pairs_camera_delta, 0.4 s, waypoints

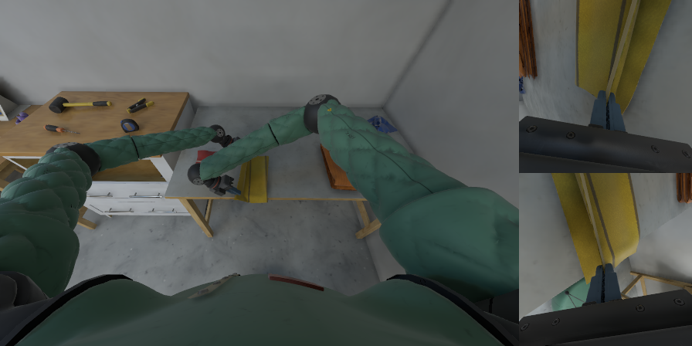R -104 93 822, 67 43 61, 74 -33 -58, 2. L -73 -96 968, 67 46 59, -74 34 58, 2. Base. Head 0 53. Camera 1553, 0 -60 -80

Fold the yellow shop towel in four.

R: position x=+0 y=+2 z=+1 rotation rx=-0.2 ry=+0.0 rz=+0.0 grip=-2 | L: position x=+1 y=-1 z=-1 rotation rx=+0.0 ry=+0.1 rz=-0.1 grip=-2 | base forward=+0 left=+0 turn_left=+0.0 | head pan=-0.1 tilt=+0.0
